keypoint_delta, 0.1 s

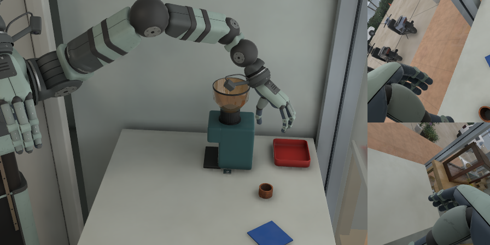R -251 408 643, 0 100 0, 54 0 -84, 81, tips 13 -10 103, 18 89 104, 3 90 105, -11 90 102. L 225 691 1099, 1 100 0, -85 0 52, 56, tips 13 -5 104, 17 -74 105, 4 -73 105, -10 -75 102. Base. Camera 932, 0 53 85, 100 1 0

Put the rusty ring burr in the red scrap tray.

R500501500 L500503500503499497496499502t500500500i500500501m500500500r500500500 B500500500
